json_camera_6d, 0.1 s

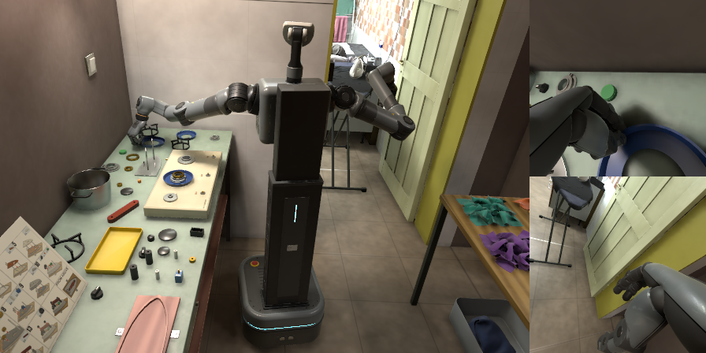R 634 -389 2065, -4 86 51, 64 -37 68, 66, tips 17 6 124, 27 88 125, 6 88 125, -13 40 66. L -665 -176 2077, 14 74 65, 67 -55 49, 0, tips 17 -43 122, 24 -54 124, 6 -51 124, -13 -41 58. Base. Camera 1762, 4 -87 -50
{"right": {"position": [0.634, -0.389, 2.065], "rotation": [-0.771, -0.346, 0.534, 0.635, -0.372, 0.677], "gripper": 0.066, "thumb": [0.017, 0.006, 0.124], "index": [0.027, 0.088, 0.125], "middle": [0.006, 0.088, 0.125], "ring": [-0.013, 0.040, 0.066]}, "left": {"position": [-0.665, -0.176, 2.077], "rotation": [-0.727, -0.372, 0.578, 0.673, -0.555, 0.489], "gripper": 0.000, "thumb": [0.017, -0.043, 0.122], "index": [0.024, -0.054, 0.124], "middle": [0.006, -0.051, 0.124], "ring": [-0.013, -0.041, 0.058]}, "base": [0.000, 0.000, 0.000]}

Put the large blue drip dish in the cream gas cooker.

{"right": {"position": [0.635, -0.389, 2.065], "rotation": [-0.771, -0.346, 0.534, 0.635, -0.372, 0.677], "gripper": 0.066, "thumb": [0.017, 0.006, 0.124], "index": [0.028, 0.088, 0.125], "middle": [0.006, 0.088, 0.125], "ring": [-0.013, 0.040, 0.067]}, "left": {"position": [-0.663, -0.208, 2.056], "rotation": [-0.721, -0.374, 0.583, 0.679, -0.552, 0.485], "gripper": 0.000, "thumb": [0.025, -0.085, 0.092], "index": [0.022, -0.030, 0.111], "middle": [0.006, -0.027, 0.107], "ring": [-0.013, -0.041, 0.057]}, "base": [0.000, 0.000, 0.000]}
